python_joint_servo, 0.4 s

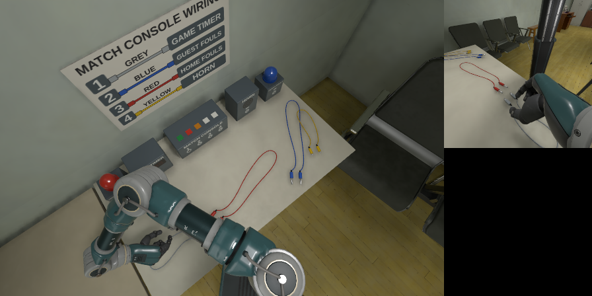R joints 94 25 -132 84 -55 95 75, 402 -201 168, -18 -56 -81, -96 29 1, 14, tips 15 26 124, 15 66 125, 6 44 74, -10 40 66, -22 39 60. Torso joints 771. Base. Camera 155 -218 1042, 9 -37 -92, -99 -14 -4
arm.servo_j([1.640, 0.437, -2.310, 1.459, -0.965, 1.663, 1.307])
arm.gripper.move(0.014)
arm.move_thumb(0.015, 0.026, 0.124)
arm.move_index(0.015, 0.066, 0.125)
arm.move_middle(0.006, 0.044, 0.074)
arm.move_ring(-0.010, 0.040, 0.066)
arm.move_little(-0.022, 0.039, 0.060)
torso.move(0.771)
base.move(0.000, 0.000, 0.000)

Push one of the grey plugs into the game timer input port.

arm.servo_j([1.387, 0.507, -2.207, 1.285, -0.963, 1.563, 1.455])
arm.move_thumb(0.016, 0.027, 0.125)
arm.move_index(0.015, 0.067, 0.126)
arm.move_little(-0.021, 0.039, 0.060)
